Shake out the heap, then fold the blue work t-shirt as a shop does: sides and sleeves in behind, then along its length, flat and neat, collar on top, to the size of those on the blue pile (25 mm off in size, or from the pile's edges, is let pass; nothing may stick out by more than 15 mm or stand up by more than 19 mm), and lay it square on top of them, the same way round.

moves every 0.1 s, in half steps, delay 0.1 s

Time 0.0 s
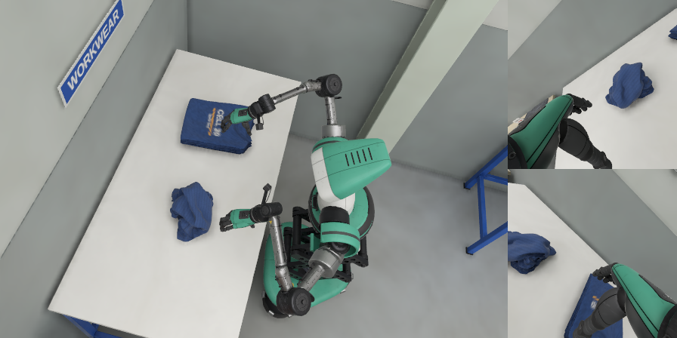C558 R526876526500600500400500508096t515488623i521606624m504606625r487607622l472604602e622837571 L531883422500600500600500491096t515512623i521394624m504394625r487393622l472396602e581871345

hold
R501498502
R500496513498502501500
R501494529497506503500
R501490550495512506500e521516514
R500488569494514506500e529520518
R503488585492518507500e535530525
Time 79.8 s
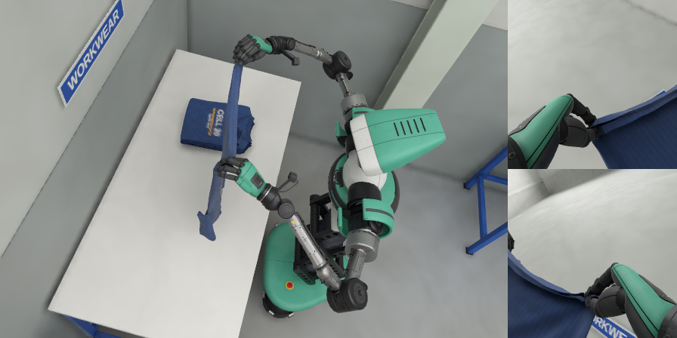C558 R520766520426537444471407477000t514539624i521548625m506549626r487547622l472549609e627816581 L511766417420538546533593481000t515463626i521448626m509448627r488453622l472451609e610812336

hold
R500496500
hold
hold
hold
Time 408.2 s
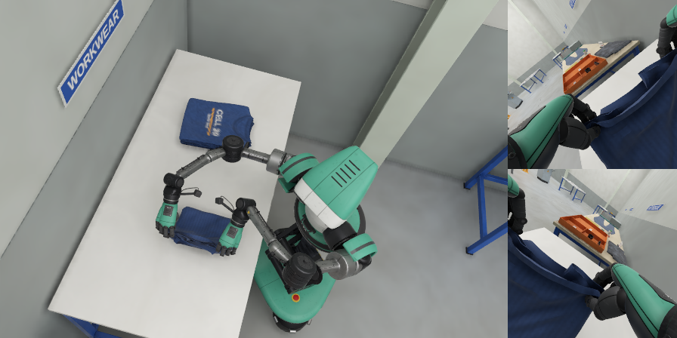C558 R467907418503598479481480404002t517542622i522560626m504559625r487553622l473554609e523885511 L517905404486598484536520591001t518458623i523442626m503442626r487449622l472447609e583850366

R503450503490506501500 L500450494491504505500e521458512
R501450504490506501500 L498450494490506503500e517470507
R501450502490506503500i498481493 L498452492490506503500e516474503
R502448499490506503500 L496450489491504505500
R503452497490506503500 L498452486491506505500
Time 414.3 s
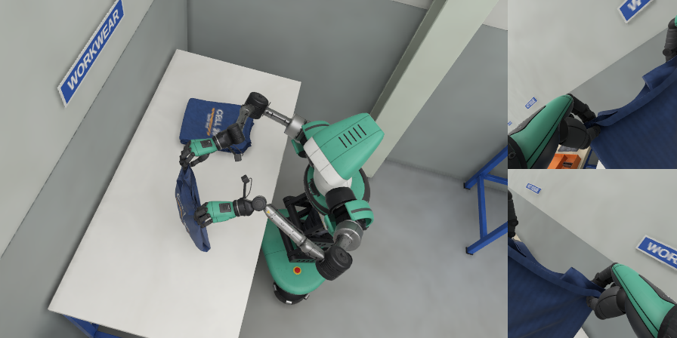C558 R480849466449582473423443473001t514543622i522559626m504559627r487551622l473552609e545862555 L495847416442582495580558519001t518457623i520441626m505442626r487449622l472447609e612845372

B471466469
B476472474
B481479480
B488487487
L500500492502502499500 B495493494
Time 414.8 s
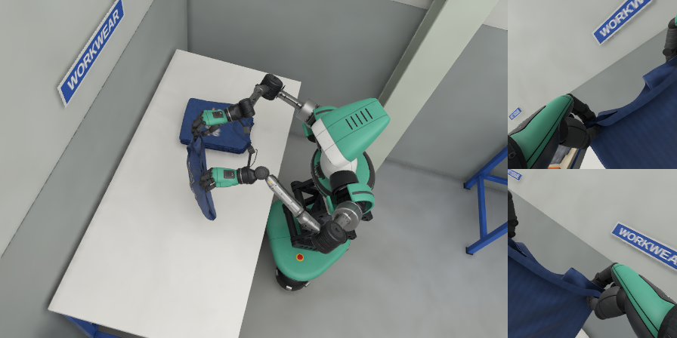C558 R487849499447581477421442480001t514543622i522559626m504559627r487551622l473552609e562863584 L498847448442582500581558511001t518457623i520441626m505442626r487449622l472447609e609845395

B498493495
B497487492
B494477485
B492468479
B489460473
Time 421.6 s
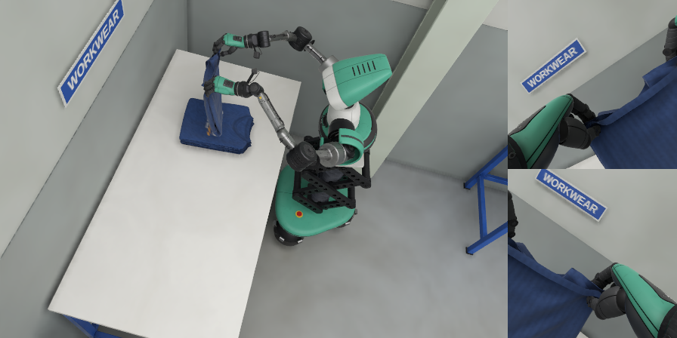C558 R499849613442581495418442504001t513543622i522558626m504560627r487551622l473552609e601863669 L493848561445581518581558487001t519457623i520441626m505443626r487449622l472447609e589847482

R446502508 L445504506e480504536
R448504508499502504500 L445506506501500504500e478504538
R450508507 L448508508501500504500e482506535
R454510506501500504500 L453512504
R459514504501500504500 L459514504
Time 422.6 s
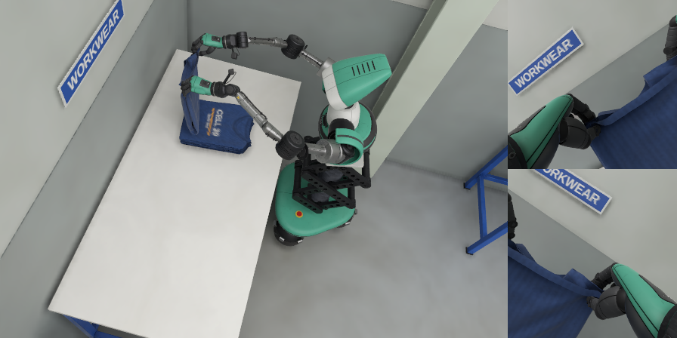C558 R475855616439579495420440505001t513543622i522558626m504560627r487551622l473552609e592865657 L469854564442579518578561487001t519457623i520441626m505443626r487449622l472447609e580852497

R490520503 L490520501
R500520500 L500520500
R508518498 L508518500
R516514497 L518514497
R524512497 L525512499
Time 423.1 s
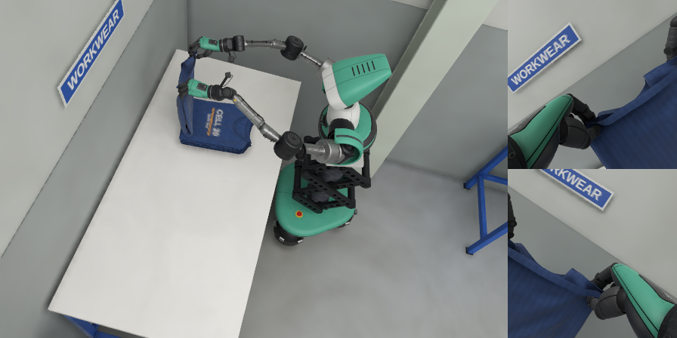C558 R473860616438578495421438505001t513543622i522558626m504560627r487551622l473552609e592867658 L467859564441579518578561487001t519457623i520441626m505443626r487449622l472447609e579854498

R531510499 L532508496e512494471
R535508498 L535508498e514492471
R537510497 L537508497
R538510494 L539510496
R538516494501500497500 L541512496
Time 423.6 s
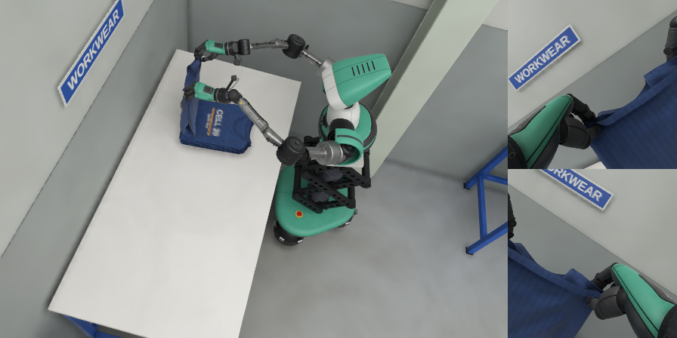C558 R480863616438578494422438505001t513543622i522558626m504560627r487551622l473552609e595870664 L474862564441578518578562488001t519457623i520441626m505443626r487449622l472447609e581853491

R539518496 L541514496
R541520496 L541518496
R542520495499500498500e518506526 L542520495499502498500
R542520495e518502524 L542522495
R541522496499500496500 L542522495499500496500e516496476
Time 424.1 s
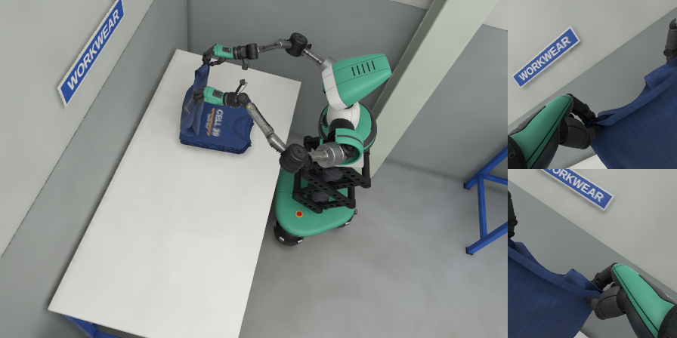C558 R490868615439579495421439505001t513543622i522558626m504560627r487551622l473552609e599873671 L484867563441579518578561487001t519457623i520441626m505443626r487449622l472447609e584855483

R539526496 L539524496
R536528495 L537524499
R535530498501500497500 L537530497
R534528496 L537530497
R534530496 L534528496499500498500
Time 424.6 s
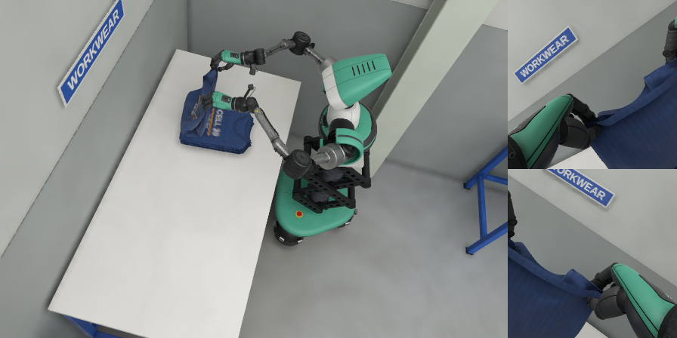C558 R499875614440580495420440505001t513543622i522558626m504560627r487551622l473552609e604875676 L494873562442580518579560487001t519457623i520441626m505443626r487449622l472447609e587856477

R534530496499500498500 L535528498
R532530496 L534528496
R532532496 L535532498499502498500
R530534497501500497500 L532534496e510506484
R530534497 L530534497499500498500
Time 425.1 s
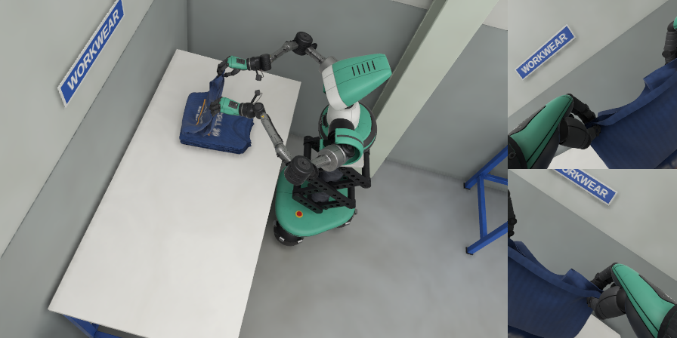C558 R508883613440580494420441505001t513543622i522558626m504560627r487551622l473552609e608879680 L502881561443580518579559487001t519457623i520441626m505443626r487449622l472447609e589859472

R530534497 L530532497499500498500
R529538497499500498500 L530536497
R527538498 L529536497499500498500
R527536498 L529536497
R529536497499500498500e514506512 L529536497499500498500
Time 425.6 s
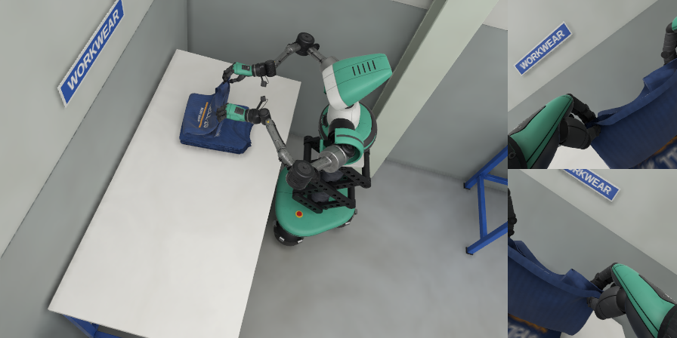C558 R515892612442581495419442505001t513543622i522558626m504560627r487551622l473552609e612882683 L509890560444581518580558487001t519457623i520441626m505443625r487449622l472447609e591862469

R528534496 L527534498e503512491
R518522497 L518524498e503506495
Le503496497
L502500499499500498500
hold
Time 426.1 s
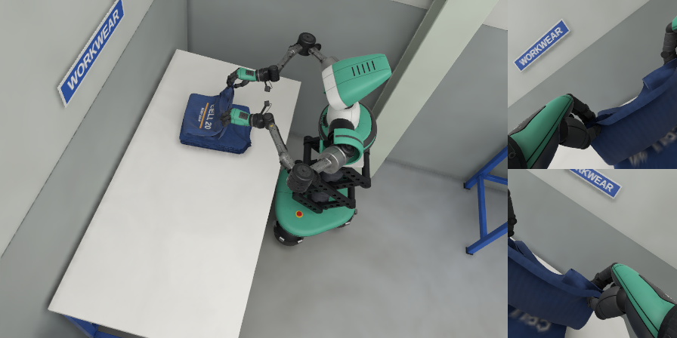C558 R520898611442581494418442505001t513543622i522558626m504560627r487551622l473552609e614884685 L514897559445581517581558487001t519457623i520441626m505443625r487449622l472447609e592864467

hold
hold
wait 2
R501498504 L501498502
hold
hold
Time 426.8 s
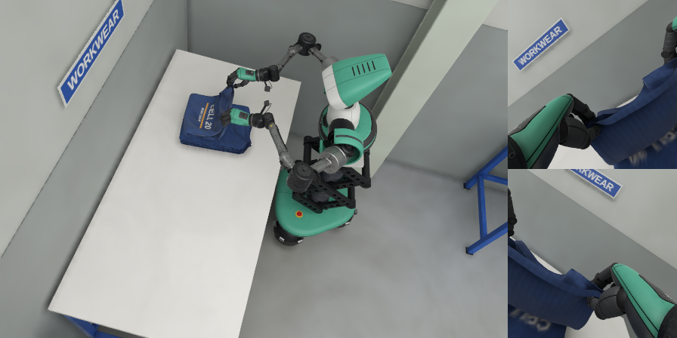C558 R520898612442581494418443505001t513543622i522558626m504560627r487551622l473552609e614884685 L514897559445582517581557487001t519457623i520441626m505443625r487449622l472447609e592864467

hold
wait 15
R512518498501500497500 L513516500
R522534497 L525534499501502497500
R530546497501500496500 L530546497501502496500
R529544497 L529542497
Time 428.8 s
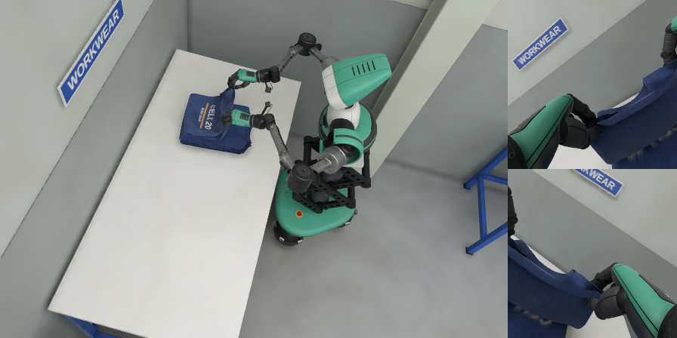C558 R522902611443582495418443504001t513543622i522558626m504560627r487551622l473552609e615885686 L516900560446582518581557486000t519457623i520441626m505443625r487449622l472447609e592866466

R529544497499500496500 L529542497499500496500
R527542498 L527540498499500496500e501508497
R523538499501500496500 L524536497499500496500
R522534497 L522532497
R518530497 L520532498499500496500
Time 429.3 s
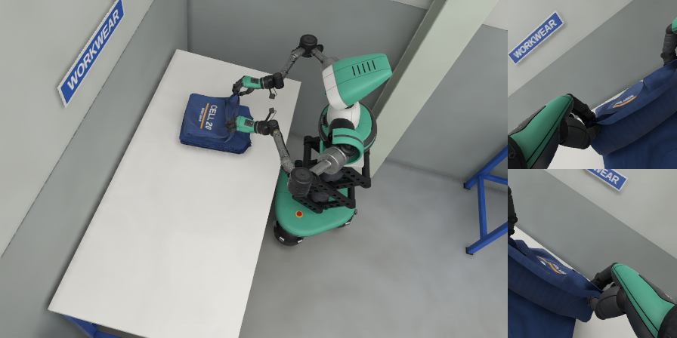C558 R529912611445584494416446505001t513542622i522558626m504560627r487551622l473552609e619888687 L523911559448584517583554486000t519457623i520441626m505443625r487449622l472447609e593869465

R518528497499500498500 L518528498
R516526497499500496500 L516526499
R516528499501500496500 L516526497499500498500
R516528499t506525488 L518526497499500496500
R516526499501500497500 L516526497
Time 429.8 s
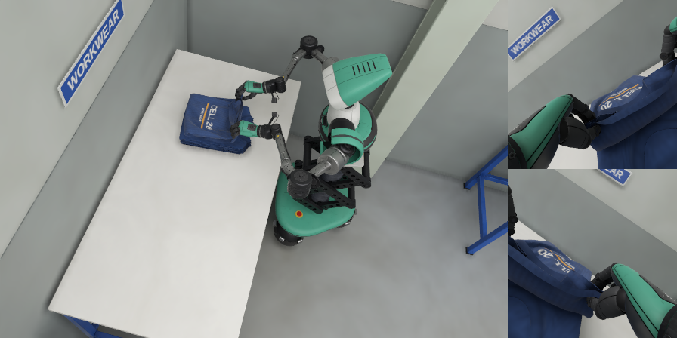C558 R533920610448585494415448505001t513542622i522558626m504560627r487551622l473552609e620891688 L527918558450585517584553485000t519457623i520441626m505443625r487449622l472447609e593872464

R510516499 L511516501
R504506499 L504506501
hold
hold
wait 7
R504506501499500503500 L506506500
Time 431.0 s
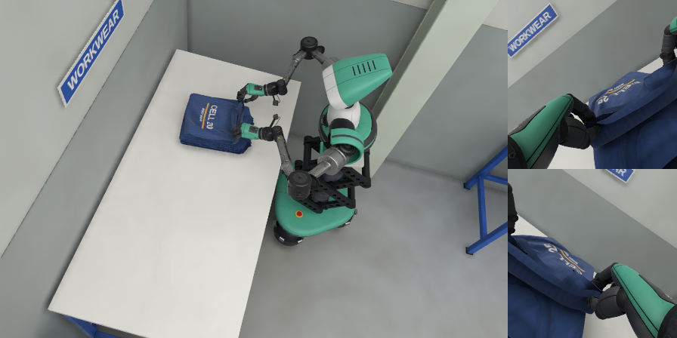C558 R535923610449586495414449504001t513542622i522558626m504560627r487551622l473552609e621892688 L529922558451585516584551485000t519457623i520441626m505443625r487449622l472447609e593874464

R510512499 L510512499501500502500e499502503
R514516498499500503500 L514516498501500504500
R514516498501500504500 L512514498
R512514498 L511514496501500502500
R512514498501500504500 L512514498501500502500
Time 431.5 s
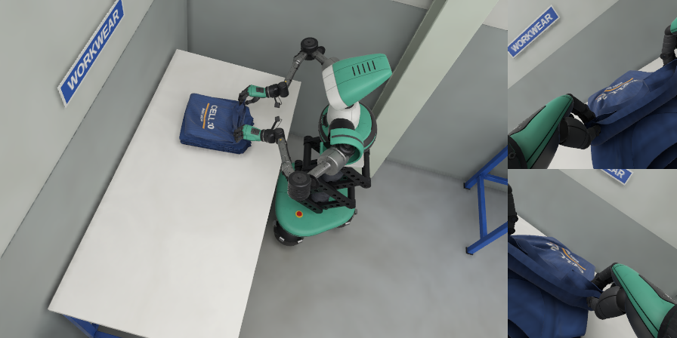C558 R538926610446584494416446504001t513542622i522558626m504560627r487551622l473552609e622894689 L532925558449584517583553485000t519457623i520441626m505443625r487449622l472447609e593875464

R510514499e503500501 L512512498501500504500
R510512497499500503500 L512512498501500504500
R510508497499500504500 L511510496
R511510496 L510508497501500504500
R510510499501500504500 L510508499
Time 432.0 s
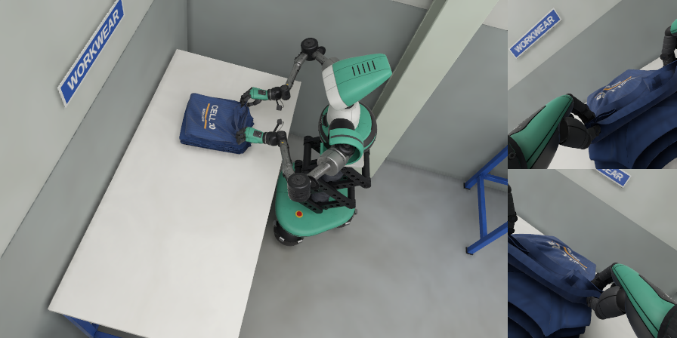C558 R540929609444583494417444504001t513543622i522558626m504560627r487551622l473552609e623895689 L534928557447583517582556486001t519457623i520441626m505443625r487449622l472447609e593877463

R508508500 L510510499501500502500
R506506500
hold
hold
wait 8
R502498499500500494500 L502498499498500494500
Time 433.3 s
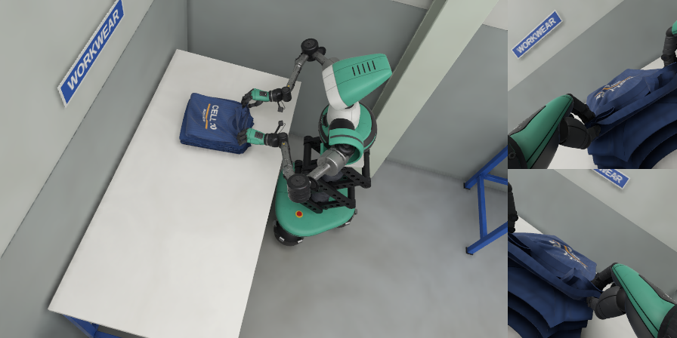C558 R541931609443582495418443504001t513543622i522558626m504560627r487551622l473552609e624896689 L536929557446582518581557486001t519457623i520441626m505443626r487449622l472447609e593879463

R504496499500500485500t505520491i498484494m500490495r500501500l500502500 L504496499498500486500t499480491i500516494m500508497r500498500l500499500
R506494498500500481500t503506498i498493497m500496497r500507500l500506500 L506494498496500480500t498494497i500507497m500501498r500493500l499494500
R506494500500498479500t502496501i499498498m500498498 L506494498495502478500t496505501i500502499m499500499r500492500l500494500e504476499
R506492500499498475500t502487502i499506499m500505499r501512500l500508500 L506496500495502476500t496513501i500495499m500493499r500490500l500491500
R506494500499498471500t502480501i500512499m500511499r501514500l499513500 L508496498494502473500t496519501i500489499m500488500r500488500l501488500
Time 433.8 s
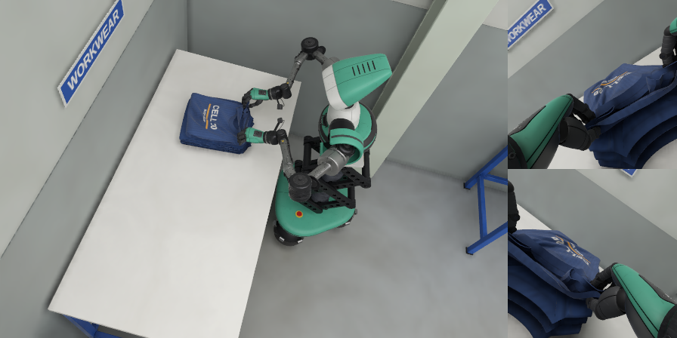C558 R543930609454589494411454504005t514539623i521559625m504559625r487557622l473558609e623894689 L537929556457589516588545484006t517462624i521441626m504441625r487442622l472441609e594876463

R508494500499498469500t502482501i500513500m500511500 L508496500493504471500t498517500i500487499r500491500
R508494500499498471500t501492500i500506500m500506500l500508500 L506494498494504473500t500508500i500493500m500495500r500493500l501492500
R514496498500498481500t500500501m500501500l501504500 L512496498497502482500t501500500i500499501
R518496497t499503500i500498500 L518496498
R522498497499500498500 L520496498499500498500t501494500i500499500r500503500l500503500
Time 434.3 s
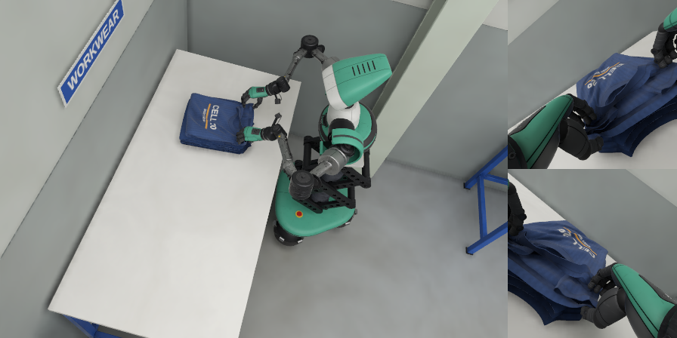C558 R546930609474596494403474502032t515523625i521570625m504570625r488570622l472571609e621890689 L540928556476596512595526481032t515477624i521429625m504430625r487430622l473429609e594871463

R520498498499500498500 L520496498499500498500t501490499i500502499m500502500r500504500e505490496
R520500498 L520498498t500501500i500501500m500500501r500499500l500499500
R520498498e503492503 L520498498499500498500t499503500
R520498498499500498500 L520498498499500496500m500499500
R518498498501500496500 L520498498
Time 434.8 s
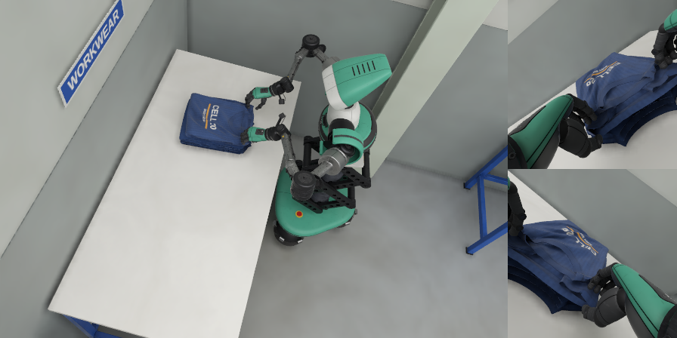C558 R551929608475597493403475502030t515524624i521569625m504570625r488570622l473572609e622890690 L545928555478597512595524481029t515474624i521431625m504431626r487430622l473429609e596870462

R518496498 L518498498499500496500
R520496498501500496500 L518498498
R518498498 L518496498499500496500
R516496497499500496500 L518494498499500496500
R510480497500500494500 L508480500498502494500
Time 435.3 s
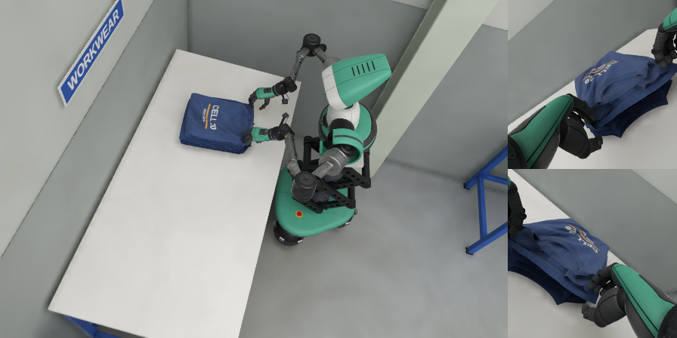C558 R556929608478597494402478502030t515524624i521569625m504570625r488570622l473572609e623889690 L550927555481597511596521481030t515475624i521431625m504430625r487430622l473428609e597870461

R500462500500498492500 L500464500498502492500
R490452503499498490500 L489454499497500490500
R485452505499500490500e494488500 L484454497497500490500e505472503
R478454509501502489500e486476494 L474458496497500490500
R470460511503502491500 L465460494498498492500
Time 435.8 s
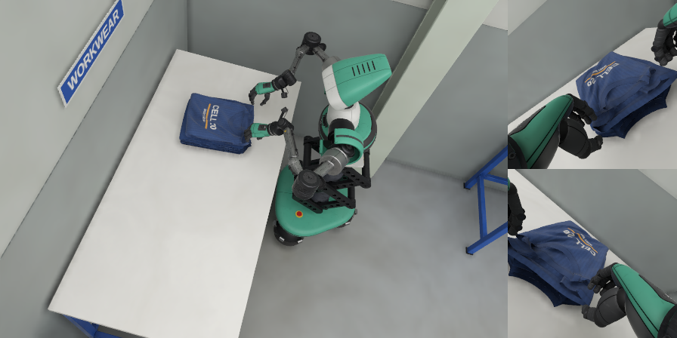C558 R555919608486599493401486502030t515524624i521569625m504570625r488570622l473572609e622886690 L549918555488599509597514480030t515475624i521431625m504430625r487430622l473428609e598866461

R461464516503502491500 L456468493496496493500
R453464519502504493500 L449468491496496493500
R450464522502504493500 L447470491496496493500
R452466521502504493500 L449470491496496493500
R454466521502504493500 L449468491496496493500e488478521
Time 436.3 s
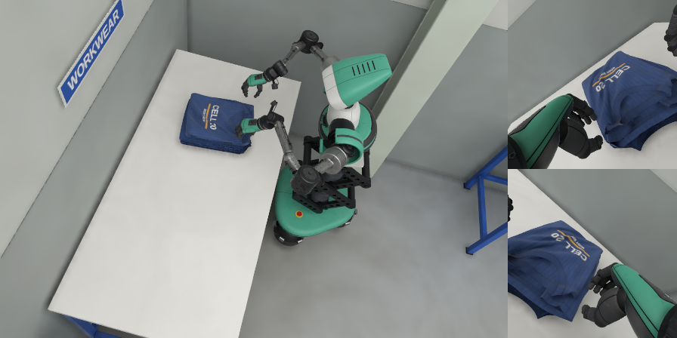C558 R544911613493600496400493504030t515524624i521569625m504570625r488570622l473572609e617881687 L538910553494600506598507483030t515475624i521431625m504430625r487430622l473428609e596862464

R454466521502504493500 L448470489496496493500
R453466523502504493500 L448470489496496493500
R452466521502504493500 L449470491496496493500
R452466521502504493500 L449470491496496493500
R454466521504504492500 L447470491496496495500
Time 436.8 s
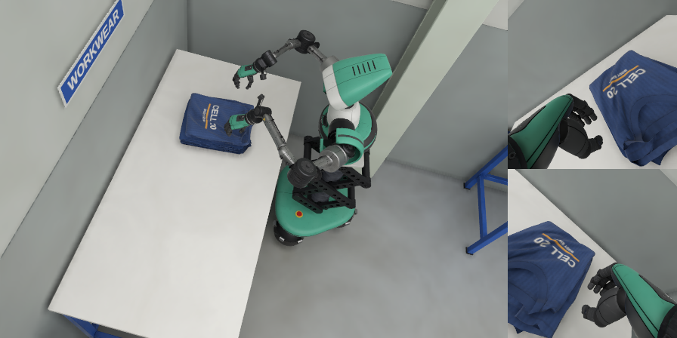C558 R533903618500600497400500508030t515524624i521569625m504570625r488570622l473572609e611878682 L525902550501600502599499486030t515475624i521431625m504430625r487430622l473428609e592858469

R454466521504504492500 L448470489496494495500
R456468520502504493500e475476474 L453472490496496495500
R473480513 L469482495497498497500
R489492505
L500496500
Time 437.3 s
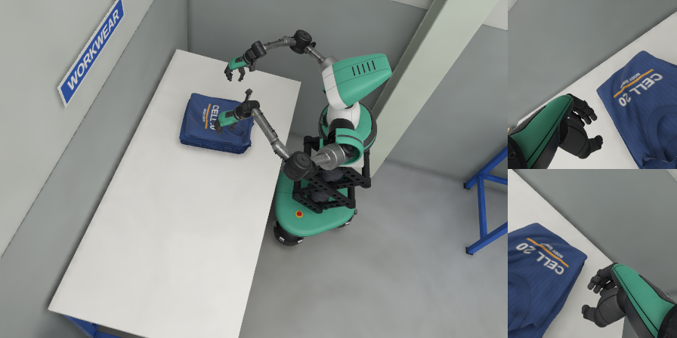C558 R523896623505600499401506511030t515524624i521569625m504570625r488570622l473572609e605873677 L515896548506600500599494489030t515475624i521431625m504430625r487430622l473428609e588856476

hold
hold
hold
hold
R500500500 L499500498
R500500500 L499500498
